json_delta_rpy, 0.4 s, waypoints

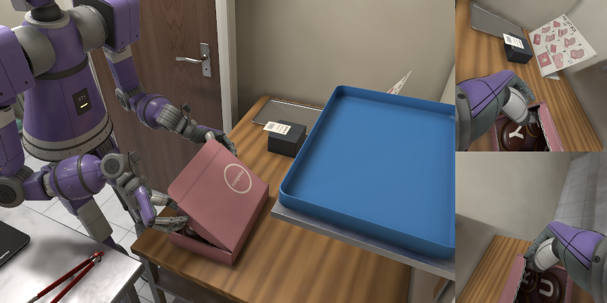R 459 -95 132, 77 51 -39, 38 -85 -35, 3, tips 15 36 125, 21 52 126, 4 55 126, -13 54 122. L 431 179 130, 84 -37 -39, -22 -90 36, 27, tips 15 -26 124, 21 -68 125, 4 -68 126, -12 -68 122. Base. Camera 893 -537 818, -43 66 -62, 86 51 -4

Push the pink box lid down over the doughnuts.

{"right": {"position": {"x": 0.7, "y": 2.2, "z": -1.7}, "rotation": {"roll": 0.4, "pitch": 0.6, "yaw": 0.8}, "grip": 0.00, "thumb": {"thumb_x": 5.3, "thumb_y": 14.0, "thumb_z": -4.0}, "index": {"index_x": -0.4, "index_y": -7.9, "index_z": -3.1}, "middle": {"middle_x": 0.5, "middle_y": -3.2, "middle_z": -1.6}, "ring": {"ring_x": 0.2, "ring_y": -1.7, "ring_z": -0.7}}, "left": {"position": {"x": -36.0, "y": 1.7, "z": 10.0}, "thumb": {"thumb_x": 0.4, "thumb_y": -0.4, "thumb_z": 0.0}, "index": {"index_x": 0.0, "index_y": 0.0, "index_z": 0.3}, "middle": {"middle_x": 0.2, "middle_y": 0.0, "middle_z": 0.1}, "ring": {"ring_x": 0.0, "ring_y": 0.1, "ring_z": 0.0}}, "base": {"forward": 0.1, "left": 0.1, "turn_left": 0.0}}
